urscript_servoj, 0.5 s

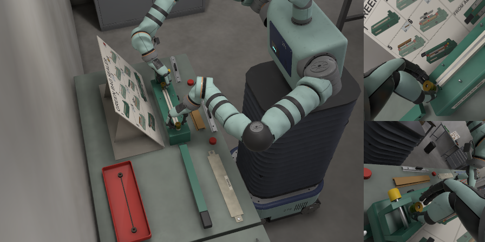R joints 112 46 -128 73 -29 73 47, 529 -149 96, 1 0 -100, -48 88 -1, 27, tips 13 20 105, 18 59 105, 4 59 106. L joints 82 47 -76 110 72 -92 112, 528 74 88, -1 0 -100, -100 3 1, 26, tips 13 -20 104, 18 -59 106, 4 -58 105. Torso joints 216. Base. Camera 744 1012 1245, -16 -63 -76, -96 27 -3
servoj([1.9469, 0.8003, -2.2349, 1.2683, -0.5036, 1.2662, 0.8176]) # right
rq_move(171) # right
set_thumb([0.013, 0.020, 0.105]) # right
set_index([0.018, 0.059, 0.105]) # right
set_middle([0.004, 0.059, 0.106]) # right
servoj([1.4273, 0.8200, -1.3190, 1.9112, 1.2586, -1.6118, 1.9476]) # left
rq_move(172) # left
set_thumb([0.013, -0.020, 0.104]) # left
set_index([0.018, -0.059, 0.106]) # left
set_middle([0.004, -0.058, 0.105]) # left
set_torso([0.216])
set_base([0.000, 0.000, 0.0000])

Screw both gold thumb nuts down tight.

servoj([1.8910, 0.5495, -2.2060, 0.9296, -0.9886, 1.9171, 0.0012]) # right
rq_move(172) # right
set_index([0.018, 0.058, 0.105]) # right
servoj([1.6404, 0.6010, -1.4950, 1.6916, 1.7819, -2.1634, 2.9794]) # left
rq_move(173) # left
set_index([0.018, -0.060, 0.105]) # left
set_middle([0.004, -0.059, 0.105]) # left
set_torso([0.214])
set_base([0.000, 0.000, -0.0002])
